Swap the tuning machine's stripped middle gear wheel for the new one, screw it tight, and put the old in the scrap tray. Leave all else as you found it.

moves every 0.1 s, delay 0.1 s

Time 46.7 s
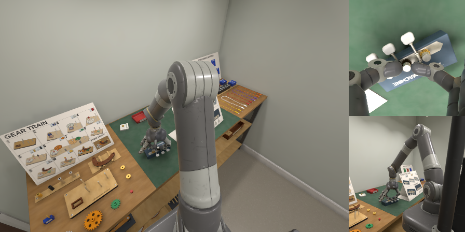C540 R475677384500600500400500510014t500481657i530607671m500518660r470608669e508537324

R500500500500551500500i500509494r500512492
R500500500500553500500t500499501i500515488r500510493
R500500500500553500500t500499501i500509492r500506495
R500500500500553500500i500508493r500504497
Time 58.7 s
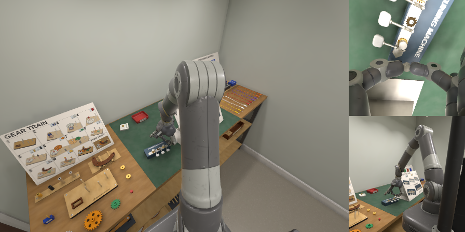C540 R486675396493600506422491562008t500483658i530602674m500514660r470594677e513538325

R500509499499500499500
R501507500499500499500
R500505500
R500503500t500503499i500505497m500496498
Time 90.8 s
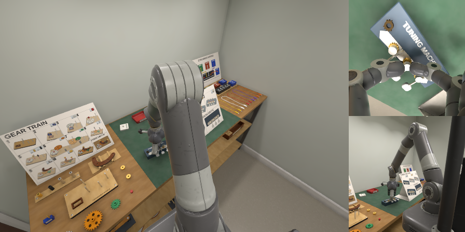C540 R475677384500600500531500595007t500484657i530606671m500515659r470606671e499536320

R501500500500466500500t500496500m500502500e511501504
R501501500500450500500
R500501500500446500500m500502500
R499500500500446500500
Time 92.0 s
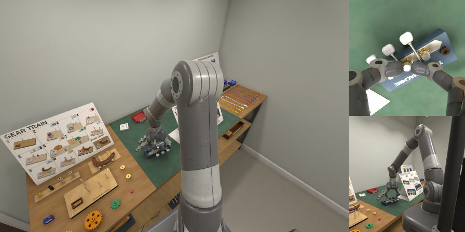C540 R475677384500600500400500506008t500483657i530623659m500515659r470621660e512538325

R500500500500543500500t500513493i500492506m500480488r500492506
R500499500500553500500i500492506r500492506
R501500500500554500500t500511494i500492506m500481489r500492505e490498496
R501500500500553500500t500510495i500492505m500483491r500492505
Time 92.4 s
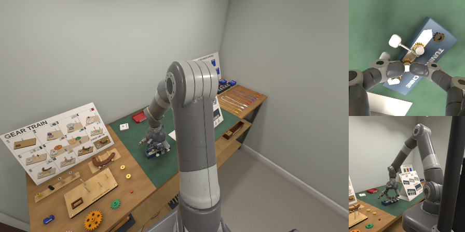C540 R475677384500600500424500565006t500485657i530614666m500514659r470612667e507537323

R501500500500554500500t500508496i500492505m500485492r500493505
R501500500500553500500t500507496m500487493r500492505
R501500500500552500500t500505497i500497502m500490495r500495503
R501500500500548500500t500502499i500501500m500496498r500501499
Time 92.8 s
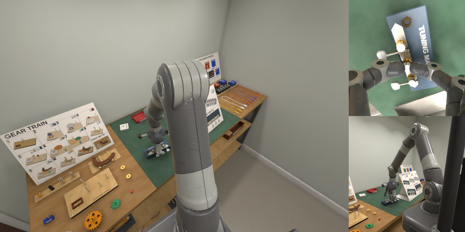C540 R474677384500600500497500600006t500485657i530606671m500514659r470603673e502537321

R501500499500540500500t500499500i500503498m500501500r500505496
R501500499500523500500t500498500m500502500r500505497
R501500499500507500500t500497500i500501499m500503500
Rt500497500
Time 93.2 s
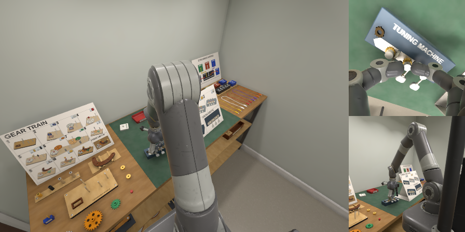C540 R475677384500600500544500590010t500483657i530607670m500517660r470607670e499536320

hold
R500500500500496500500t500498500i500506496r500506496
R500500500500478500500i500511492r500511492
R500500501500458500500t500498501i500513490r500511492
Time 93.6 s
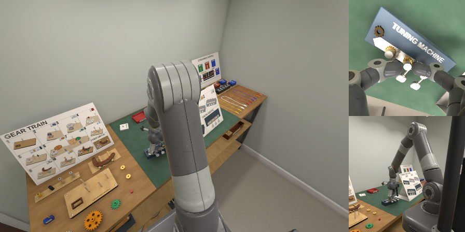C540 R475677384500600500537500593014t500480657i530611668m500518660r470611668e500536320

R500500501500449500500i500510492r500510492
R500500500500447500500i500507494r500507494
R500500499500447500500
R500500500500447500500m500501500r500504497
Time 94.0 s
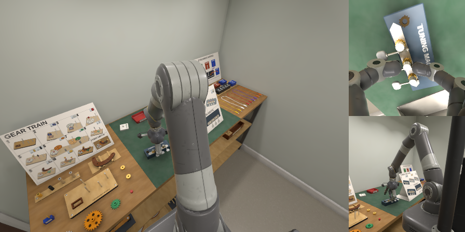C540 R475677384500600500461500592016t500479658i530623658m500518660r470621660e505537322

R500500500500447500500i500501499e516502507
R500500500500448500500t500504500m500496500
R501500500500453500500t500505500
R500500500500460500500m500495500
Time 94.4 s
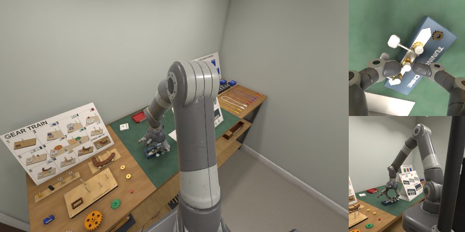C540 R475677384500600500406500535013t500480658i530624657m500517660r470624657e511537325

R500500500499476500500t500503498i500498502m500494497r500498502
R500500500499495500500t500508495i500494505m500485491r500493506
R500500500500521500500t500513491i500493506m500478485r500493506
R500500500500544500500t500512493i500492506m500481488r500492506
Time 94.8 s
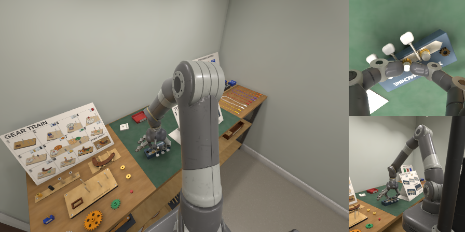C540 R475677384500600500401500511006t500484657i530621660m500514659r470621660e512538325

R501500500500553500500i500492506m500481489r500492506
R501499500500554500500t500510495i500492506m500483490r500492506
R501499500500553500500t500509496i500492505m500484492r500492505
R501500500500553500500t500508496i500492505m500486492r500492505
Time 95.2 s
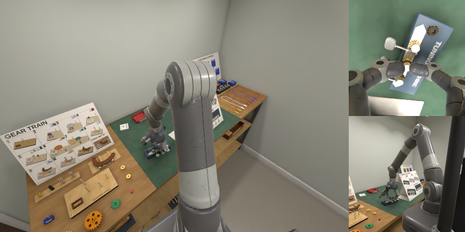C540 R475677384500600500439500580006t500485657i530611667m500514659r470611667e506537323

R501500500500553499500t500506497i500492505m500487494r500492505
R501500500500552499500t500504498i500495503m500491496r500495503
R501500499500548500500t500502499i500501499m500497498r500501499
R501500499501536500500t500499500i500505497m500501500r500505497
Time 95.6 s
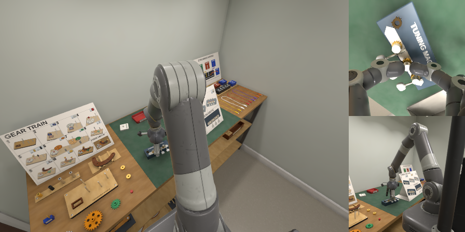C540 R475677384500600500516500599006t500484657i530603672m500514660r470603673e500537321

R501500499500501500500t500498500m500502500
R501500499500466500500t500497500m500503500
R501501500500450500500t500497500
R500500500500446500500
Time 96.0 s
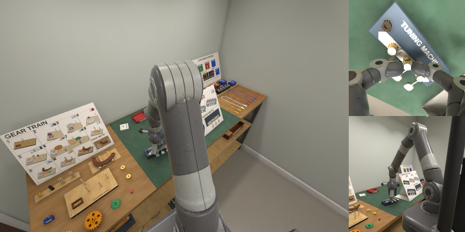C540 R475677384500600500502500600012t500482657i530608669m500517660r470608670e502537321

R499500500500446500500e516501506
R500500500500447500500t500499500i500505496r500505496
R501500501500447500500t500498500i500511492r500511492
R500500500500448500500t500504501i500516488m500496500r500516488
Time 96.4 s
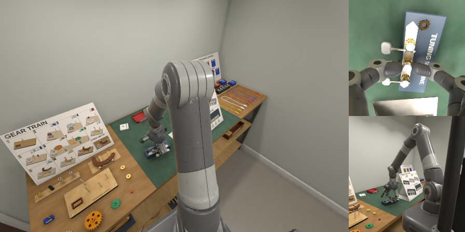C540 R475677384500600500427500569014t500480657i530611668m500518660r470611668e508537324

R499500500499453500500t500502500i500511492m500497499r500511492
R500499500499460500500t500508497i500501500m500488494r500500499
R500500500500476500500t500513493i500495504m500480488r500495504
R500500500500495500500t500515491i500492507m500478485r500492506
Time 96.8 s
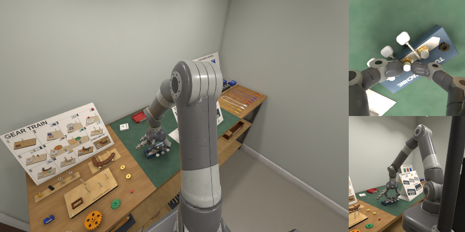C540 R475677384500600500400500508007t500484657i530622660m500514659r470620661e512538325

R500500500500521500500t500512492i500492506m500480487r500492506
R500500500500544500500t500513493i500492506m500479488r500492506
R500500500500552500500t500512494i500492506m500481489r500492505
R500500500500553500500t500510495i500492505m500483491r500492505
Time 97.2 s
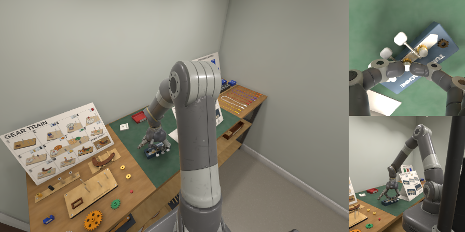C540 R475677384500600500412500548006t500485657i530612667m500514659r470611667e509537324

R500500500500554500500t500509495m500485492r500492505
R500500500500554500500t500508496i500497501m500486493r500492505
R501501500500553500500t500507497i500496502m500488494r500492504
R501501500500552500500t500505498i500496502m500491496r500496502
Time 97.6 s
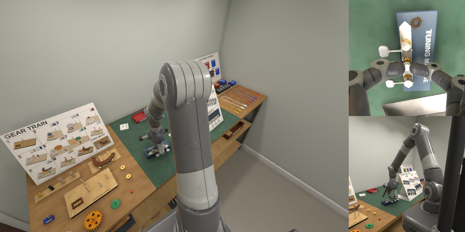C540 R475677384500600500477500597006t500485657i530605671m500514659r470602673e503537322

R501501500500548499500t500502499i500499501m500497499r500502499
R500501499500536499500t500499500i500502499m500501500r500505497
R500501499500501500500t500498500m500502500
R501501500500466500500t500496500m500503500
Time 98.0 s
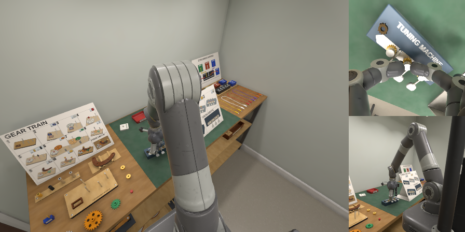C540 R475677384500600500535500594009t500484657i530604672m500516660r470602673e500537320

R501501500500450500500e516500506
R500500500500446500500
R500499500500446500500t500498500i500508495r500508495
R500500500500447501500i500513491r500512492
